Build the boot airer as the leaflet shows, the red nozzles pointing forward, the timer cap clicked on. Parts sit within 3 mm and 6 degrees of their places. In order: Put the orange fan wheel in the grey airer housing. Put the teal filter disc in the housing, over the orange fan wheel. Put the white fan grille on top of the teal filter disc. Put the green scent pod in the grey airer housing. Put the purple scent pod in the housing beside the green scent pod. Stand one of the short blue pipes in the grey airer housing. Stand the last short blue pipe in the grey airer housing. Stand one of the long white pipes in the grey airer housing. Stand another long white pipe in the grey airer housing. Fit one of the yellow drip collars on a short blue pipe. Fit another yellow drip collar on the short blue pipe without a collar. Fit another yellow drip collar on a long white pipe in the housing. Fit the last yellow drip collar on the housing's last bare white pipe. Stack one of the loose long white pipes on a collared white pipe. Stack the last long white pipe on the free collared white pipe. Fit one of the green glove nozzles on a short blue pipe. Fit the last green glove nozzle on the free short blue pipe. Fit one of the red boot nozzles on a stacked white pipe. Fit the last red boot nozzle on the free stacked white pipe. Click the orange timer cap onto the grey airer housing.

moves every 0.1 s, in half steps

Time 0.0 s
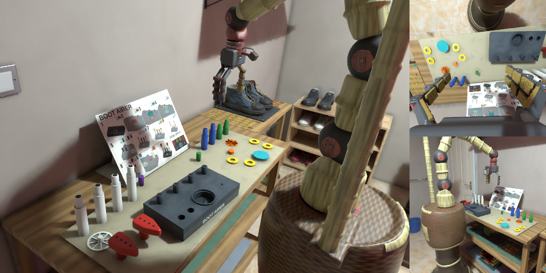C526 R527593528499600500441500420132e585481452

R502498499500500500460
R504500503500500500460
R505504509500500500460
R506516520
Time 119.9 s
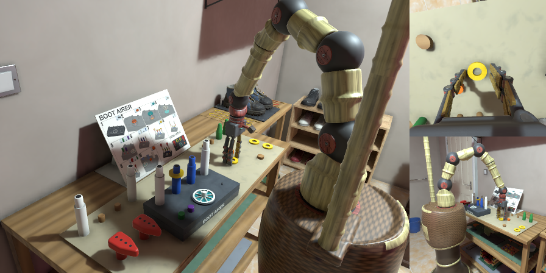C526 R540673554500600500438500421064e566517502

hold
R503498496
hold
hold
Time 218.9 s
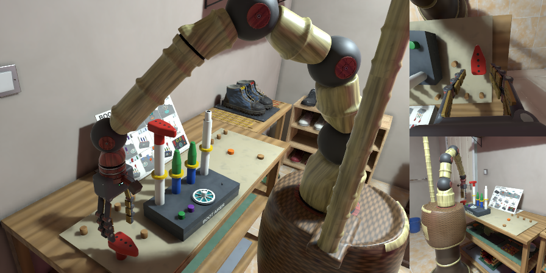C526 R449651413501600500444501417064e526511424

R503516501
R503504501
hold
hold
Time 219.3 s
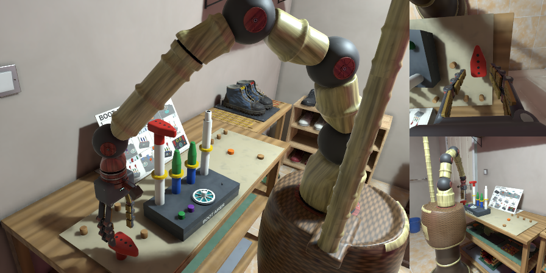C526 R449654413500600500444500417064e525512424

R502508499
R501522497500498500500
R503534496
R501534497
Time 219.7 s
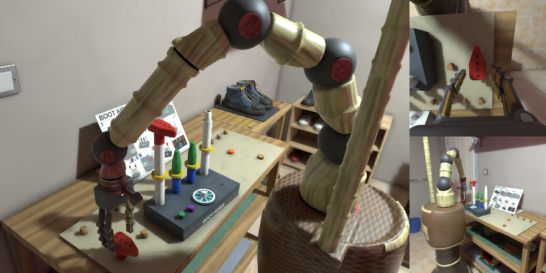C526 R449659413500600500445501416064e522515423

R502524499
R503510501
R503500501
hold
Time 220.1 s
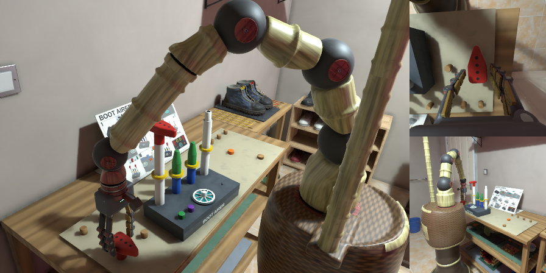C526 R449662413500600500445500416064e521517423

hold
R503496501500498500472
hold
R504496500
hold
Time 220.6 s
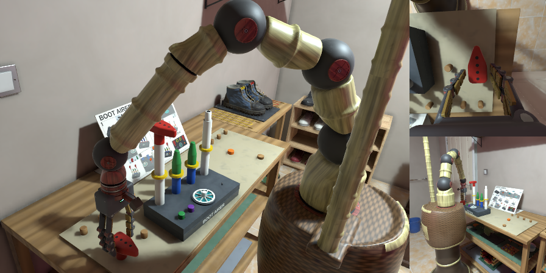C526 R449662413500600500446501416063e521517423

hold
R503496501
hold
hold
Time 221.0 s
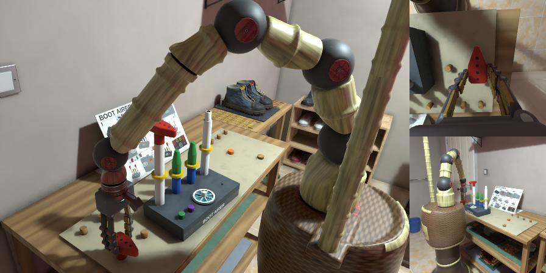C526 R449662413500600500446501416049e521517423

R503494501
R503484501
R503466501
R503442501
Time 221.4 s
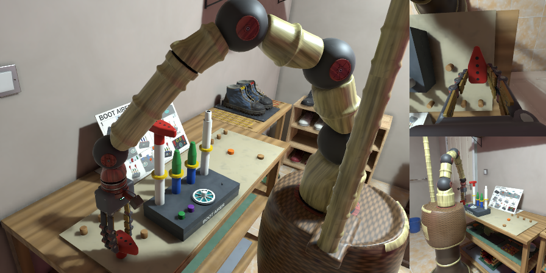C526 R449659413500600500446500416049e522516423

R507422501
R525408500500502500500
R547404503
R571410510500502500500
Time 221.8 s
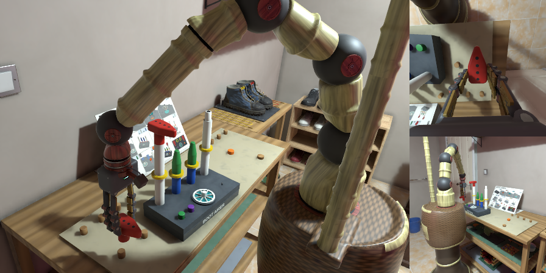C526 R453642413499600500445500416049e533505425

R588422517
R595434527499502498500
R596440538
R595444547501504497500
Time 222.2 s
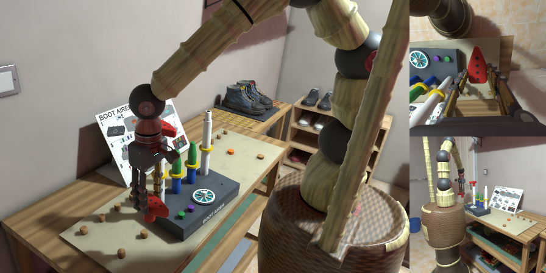C526 R472628418499600500444499417049e553492429

R592444556
R587444563
R579442569501502497500
R571442576501504497500
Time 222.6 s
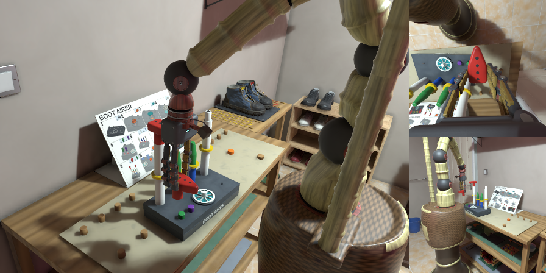C526 R488618429499600500443499418049e574484433

R563440582
R555438588501502497500
R548438592503504496500
R537438596
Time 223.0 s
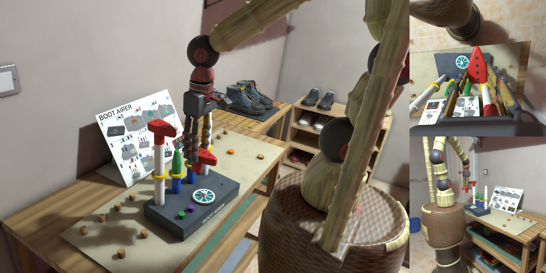C526 R501605448499600499441499419049e590481435

R529436598504502498500
R518434599502502499500
R510434601502502499500
R502438603502502499500
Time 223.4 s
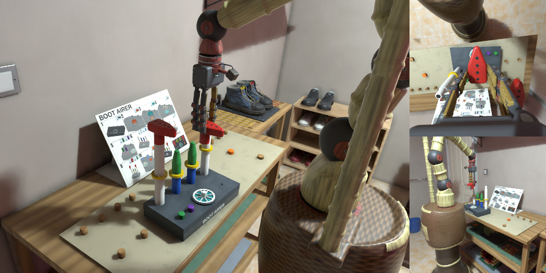C526 R505591469499600499440499420049e594479435

R493440603502502499500
R487446595
R482454586504502498500
R480472569
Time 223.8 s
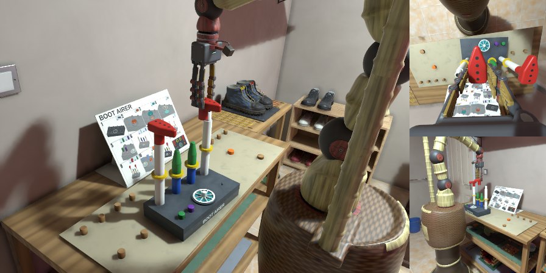C526 R502581488500600500439500421049e589479439

R482486552
R489498531
R497502515501500502500
hold
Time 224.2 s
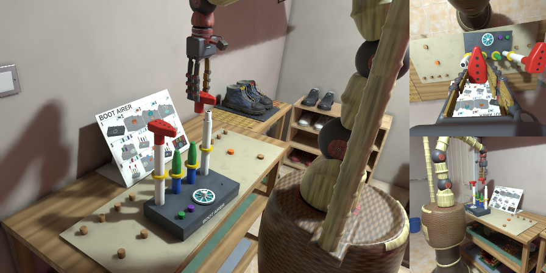C526 R499580495500600500438501421049e584479443

hold
hold
hold
hold
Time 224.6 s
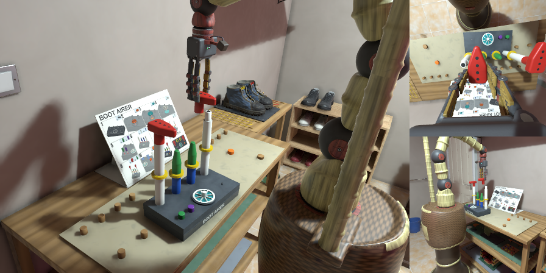C526 R499580496500600501438500421049e584479443

hold
hold
R511496508
R518498518
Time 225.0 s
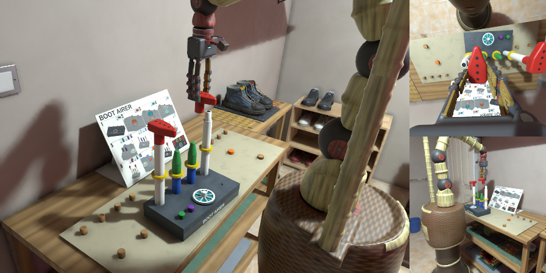C526 R500580497500600501438500421049e584479443

R530498532
R535498541
R534500539500498500500
R527502531
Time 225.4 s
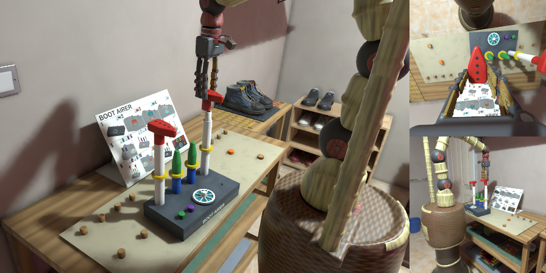C526 R506580504499600500439500421049e585479444

R518504518
R511502508
R505500502
hold
hold
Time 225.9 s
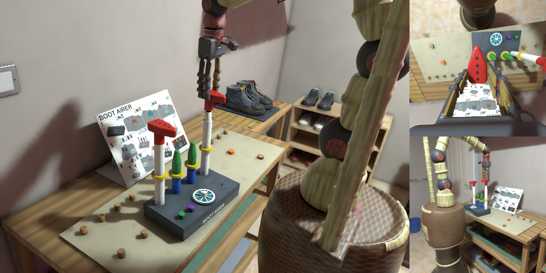C526 R508581506500600501439500421049e586480444

R503498501
R503502501
R503506501
R503508501
R503508501
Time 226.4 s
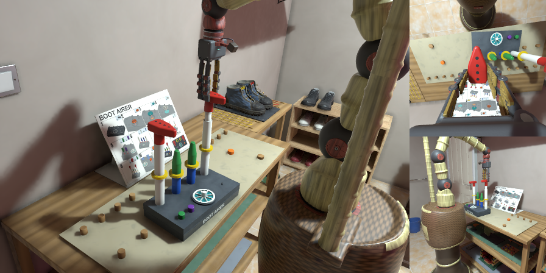C526 R508583506500600501439500421049e585480444

R504508498
R504508498
R503508501
R503508501
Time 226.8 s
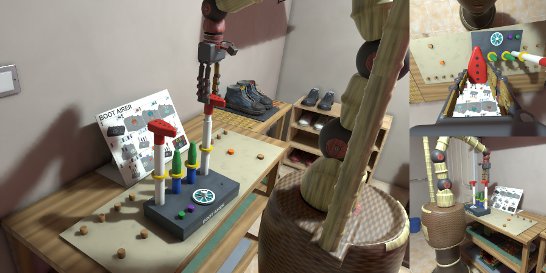C526 R508585506500600501439500421049e584480445

R503510501
R503510501
R504510500
R504508500
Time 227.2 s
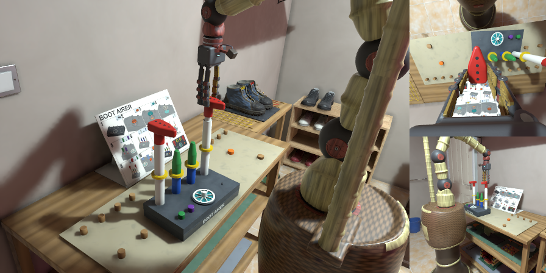C526 R507588506500600500439500421049e584480445

R504508498
R502508499
R503508501
R504508500
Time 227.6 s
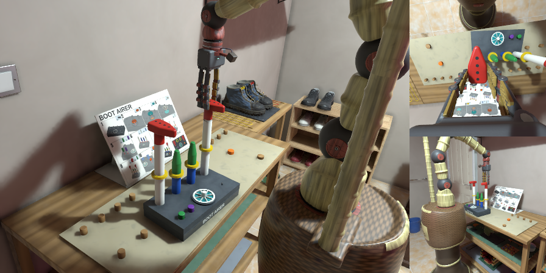C526 R507590506500600501439500421049e583481446

hold
R504500500
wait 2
R503498501500500500511
hold
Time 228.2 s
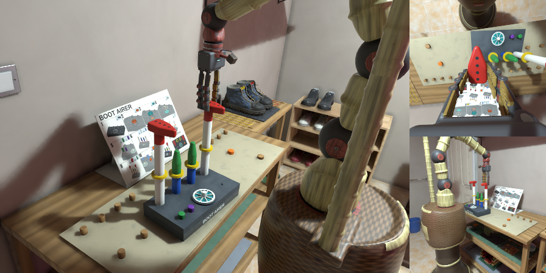C526 R508591506500600501439500421049e583481446

hold
R504496498
hold
hold
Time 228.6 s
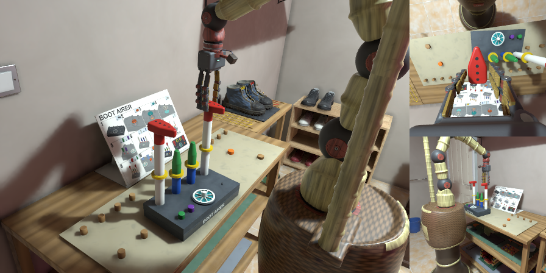C526 R508591506500600501439500421060e583481446

hold
hold
R503490501
R503478501
R505462504
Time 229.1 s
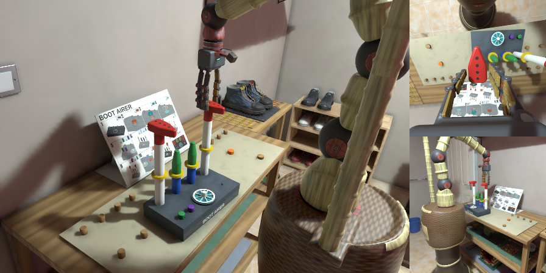C526 R508590506500600501439500421060e584481446

R509444513
R518442529
R527454551501500502500
R537480571
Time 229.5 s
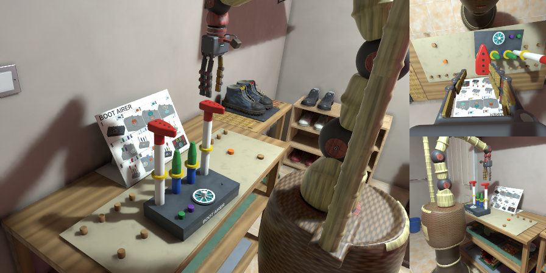C526 R510579512499600501439500421060e586479445

R545510587501500502500
R548534592502500504500
R547552590504500503500
R544564585504500503500
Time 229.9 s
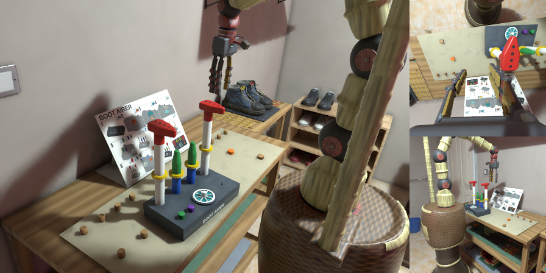C526 R519585530497600501439499421060e583481453

R541572578505500502500
R540580572506502503500
R537584566
R534590561505500504500
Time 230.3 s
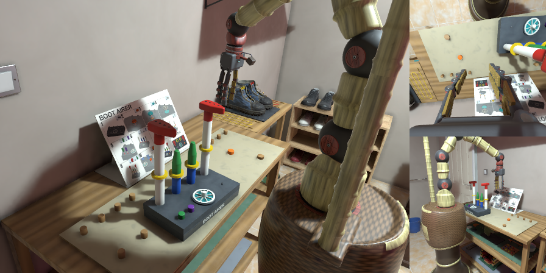C526 R527602546495600503438499421060e580486464

R531594558505500504500
R529596555506500503500
R526598550506500503500
R525602543
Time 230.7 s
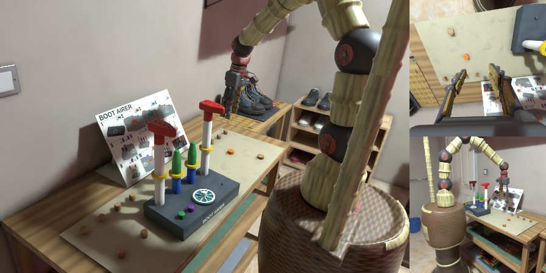C526 R533622559492600505439499421060e577493478

R523604540504500503500
R519604537505500504500
R518606534
R517604527504500503500
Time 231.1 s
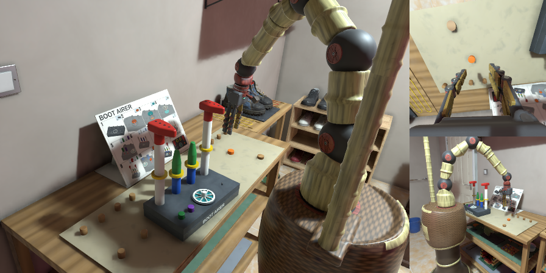C526 R538644568490599506439499421060e574504493

R514596522
R508582516505500502500
R505564509
R503544501
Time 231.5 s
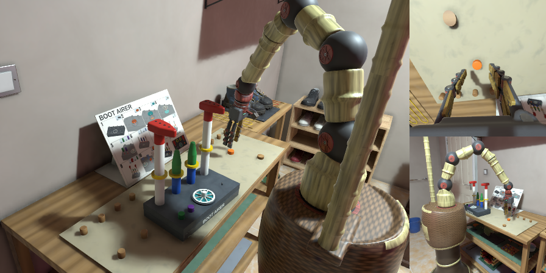C526 R540662572489599508439500421060e572514503

R501524497
R499508498
hold
R501498497
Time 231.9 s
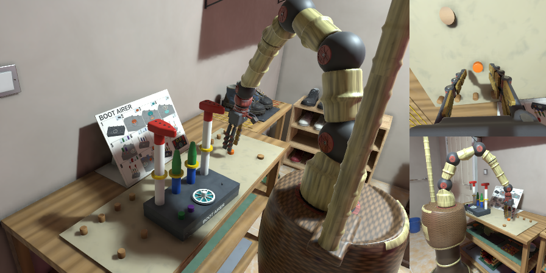C526 R540666572489599509439500421060e571516504

hold
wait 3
R499496494
hold
R497496495
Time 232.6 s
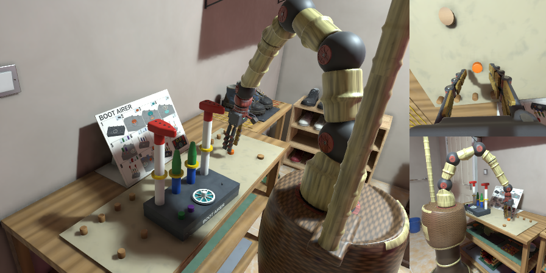C526 R540666572489599509439500421060e571516504

hold
hold
R502506499500500500484
R502516499
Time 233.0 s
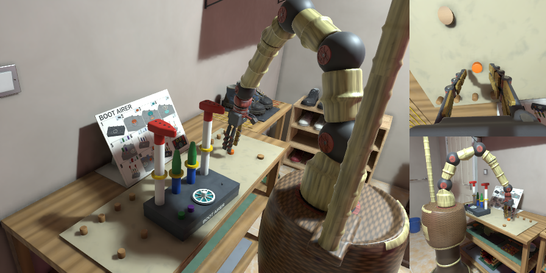C526 R540667572489599509439500421060e571517505

R502524499
R500522500
R499514498
R500506496
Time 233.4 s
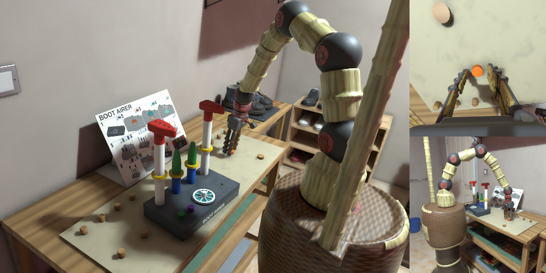C526 R540672572489599508439500421047e570520507

R501500497
hold
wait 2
R501496497500500500474
hold
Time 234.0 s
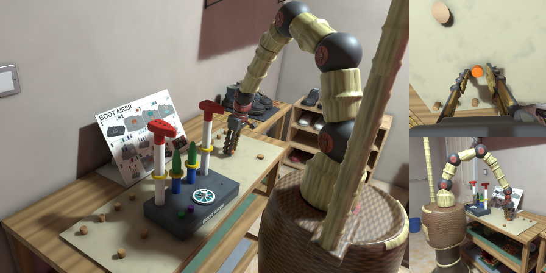C526 R540672572489599508439500421044e570520507

hold
hold
hold
hold
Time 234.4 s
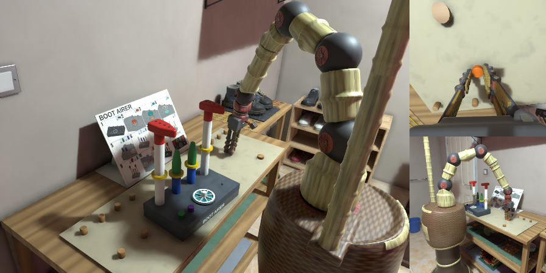C526 R540672572489599508439500421029e570520507

hold
hold
R503490496
R504478495
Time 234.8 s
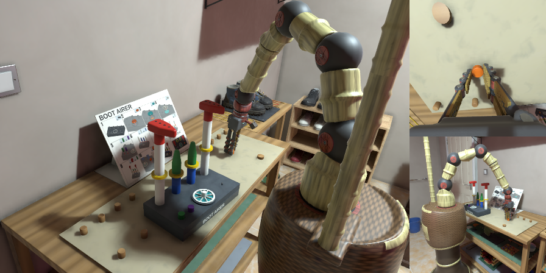C526 R540672572489599509439500421029e570520507

R509464486
R519452472
R529446451
R535444430
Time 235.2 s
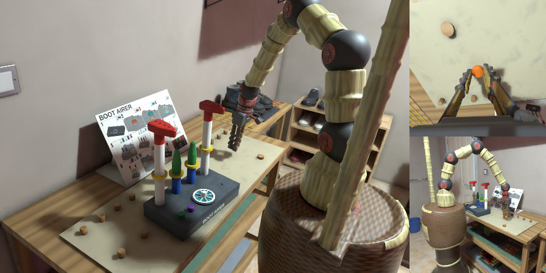C526 R544662565489599509438500421029e574512500

R536448413
R530454403
R521462399
R511466395
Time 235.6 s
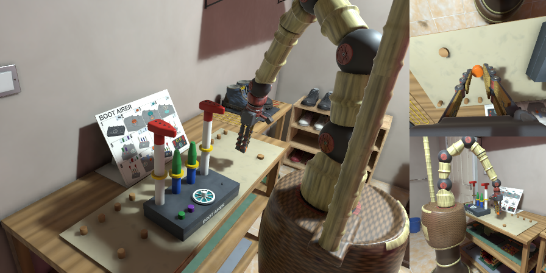C526 R550654545489599510438501421029e579501485

R503470393
R494474390
R485478390
R477482392496500502500
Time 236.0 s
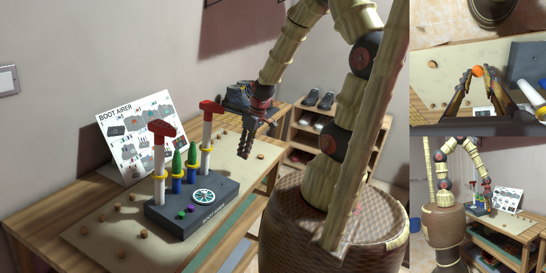C526 R549649526489599510438501421029e581493468

R468486395
R460492397
R449496403
R443502408
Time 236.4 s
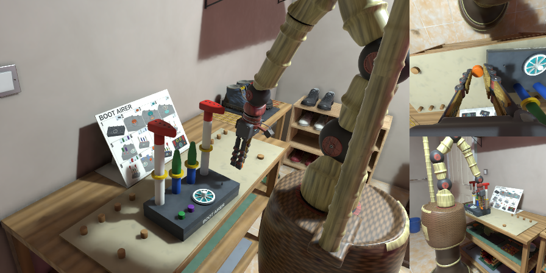C526 R541648504489599509438500421029e580490457

R439508419
R440514432498500501500
R447516451
R458520468
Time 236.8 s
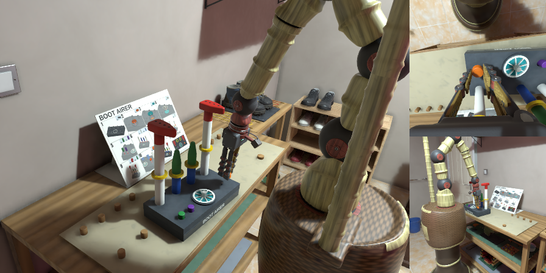C526 R527651489489599509438500422029e574490454

R475518482
R488514490
R496506497
hold
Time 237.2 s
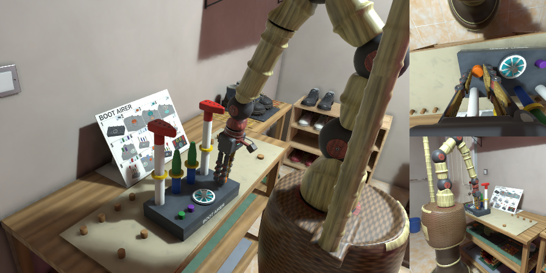C526 R525654488489599508438499421029e570492455

hold
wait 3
R504498503
R505498504
hold
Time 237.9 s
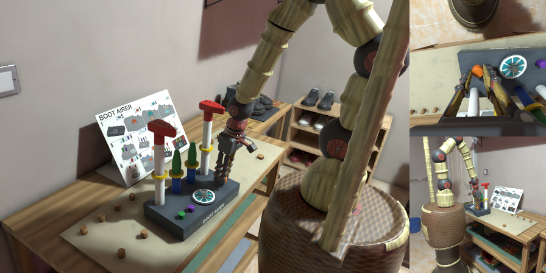C526 R525654488489599508438499421029e570492455

hold
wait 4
R502500499
R502504499
R502508499
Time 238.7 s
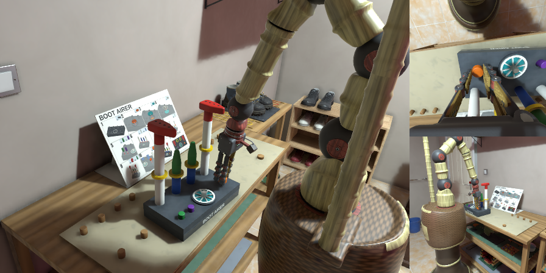C526 R525655488489599508438499421029e569493456

R503508501
R503508501
R503508501
R502508499
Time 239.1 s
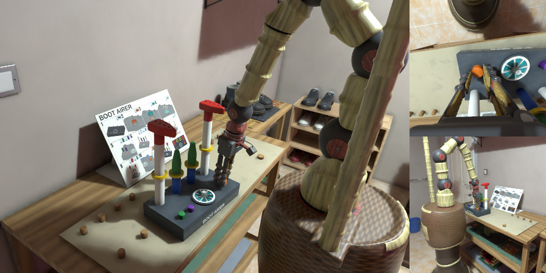C526 R525658488489599508438499421029e567494457

R502506499
hold
hold
R503498501
R504504500
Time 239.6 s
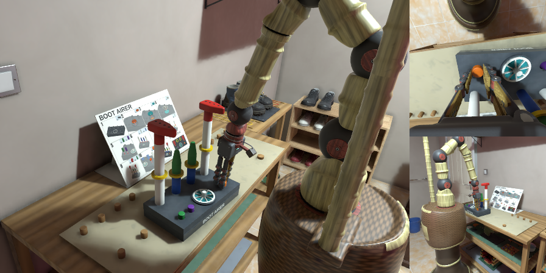C526 R525659488489599508438499421029e566495458

R506508499
R506514499
R505516497
R505516497
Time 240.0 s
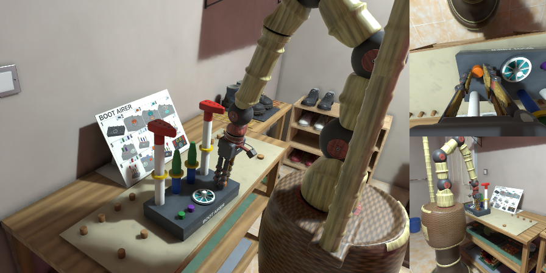C526 R525659488488599508438499421029e566495458

hold
R504508500
R504500500
hold
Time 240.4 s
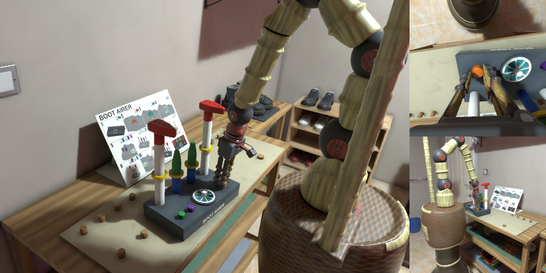C526 R525659488488599508438499421029e566495458

R504498500
hold
hold
R504498500500500500531
hold
